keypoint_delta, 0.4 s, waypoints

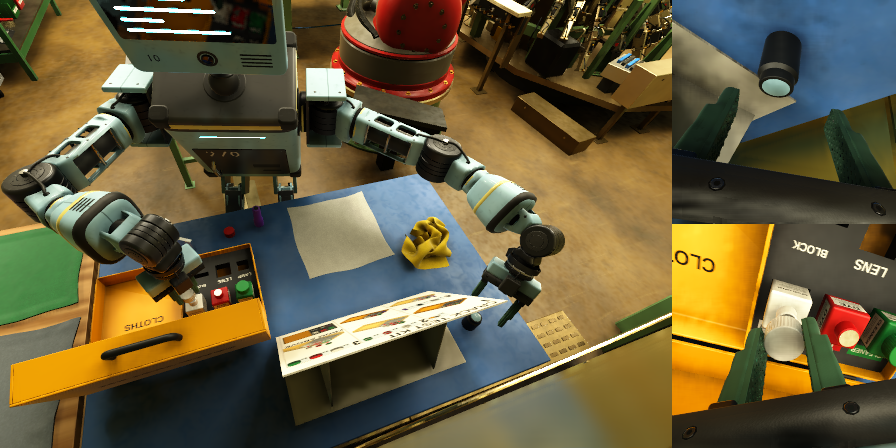R -294 697 321, 0 100 -1, 68 1 74, 29. L 404 728 309, -33 85 -41, 78 0 -63, 69. Base. Camera 812, 5 80 60, 100 -6 0

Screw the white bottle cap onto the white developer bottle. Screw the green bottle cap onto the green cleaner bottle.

R502515500520501520479501480 B500500500
